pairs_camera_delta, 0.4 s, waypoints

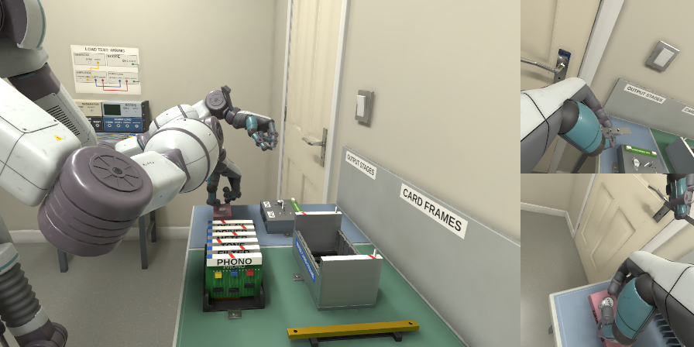R -113 96 1023, -10 97 22, 61 -11 78, 13, tips 24 35 133, 26 81 135, 9 54 93. L 28 -91 1098, 29 78 -56, -92 7 -38, 1, tips 22 -42 153, 24 -70 155, 8 -56 78. Base. Camera 407, 4 -96 -28

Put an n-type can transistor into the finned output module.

R: position x=+0 y=+0 z=+0 grip=-9 thumb thumb_x=+0 thumb_y=+5 thumb_z=+0 index index_x=+1 index_y=-9 index_z=+0 middle middle_x=+0 middle_y=+0 middle_z=+0 | L: position x=+0 y=-1 z=+0 grip=-1 thumb thumb_x=+2 thumb_y=-11 thumb_z=-3 index index_x=+2 index_y=+10 index_z=-4 middle middle_x=+0 middle_y=+0 middle_z=+0 | base forward=+0 left=+0 turn_left=+0.0
